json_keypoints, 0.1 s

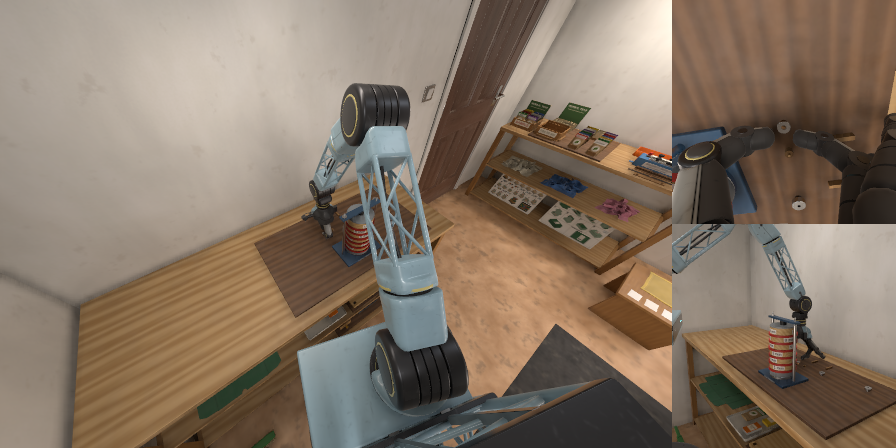R 716 25 36, 0 0 -100, 100 8 0, 21, tips 0 -24 158, 30 125 157, 0 21 160, -30 122 159. Head -17 48. Camera 16 180 885, 64 -20 -74, -29 -96 0
{"arm": {"points": [716.3, 25.0, 155.9, 695.8, 23.2, 35.8, 737.1, 26.7, 35.9], "thumb": [0.0, -23.7, 157.9], "index": [30.3, 125.0, 156.5], "middle": [0.0, 21.0, 160.3], "ring": [-30.3, 122.3, 159.1]}, "head": [-0.297, 0.838]}

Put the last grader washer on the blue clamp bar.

{"arm": {"points": [716.4, 24.9, 146.7, 695.9, 23.2, 26.7, 737.2, 26.7, 26.7], "thumb": [0.0, -24.2, 157.9], "index": [30.3, 125.9, 156.0], "middle": [0.0, 20.8, 160.2], "ring": [-30.3, 124.9, 156.7]}}
